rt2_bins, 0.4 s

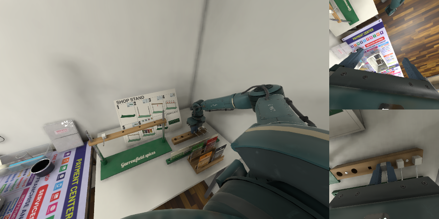R 422 -517 44, 0 0 -100, -17 -99 0, 16. L 337 318 553, 0 0 -100, -68 73 1, 110. Base. Head -35 35. Camera 101 -50 604, 67 -46 -58, -57 -82 0

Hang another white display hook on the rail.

0 128 129 150 128 128 128 255 128 128 128 128 128 128 0 128 128 128 128 128
